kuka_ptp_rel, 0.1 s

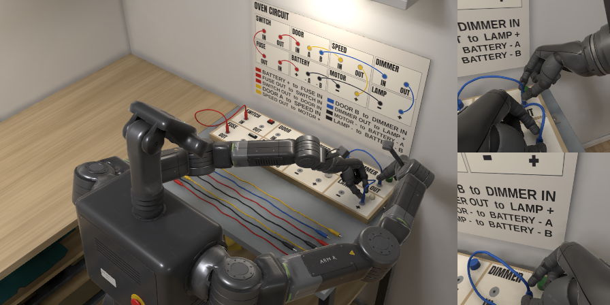R joints 82 27 -72 42 103 -44 13, 739 -176 70, 0 61 -79, 100 0 0, 4, tips 15 33 125, 15 61 126, 7 43 73, -10 41 62, -21 39 57. L joints 76 -1 -70 60 46 -50 73, 642 -167 68, -1 -59 -81, -100 0 1, 4, tips 15 -33 125, 15 -61 126, 6 -43 70, -10 -41 63, -22 -39 56. Torso joints 225. Base. Camera -402 -664 1186, 54 53 -65, 67 -74 -5

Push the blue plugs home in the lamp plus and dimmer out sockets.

R: PTP_REL {A1 0.02, A2 0.05, A3 -0.06, A4 0.19, A5 -0.08, A6 0.04, A7 0.20}
R: GRIP(0.0)
R: SET_index({index_x 0.4, index_y -1.1, index_z 0.1})
L: PTP_REL {A1 0.01, A2 -0.01, A3 0.01, A4 0.11, A5 -0.07, A6 -0.10, A7 0.11}
L: GRIP(0.0)
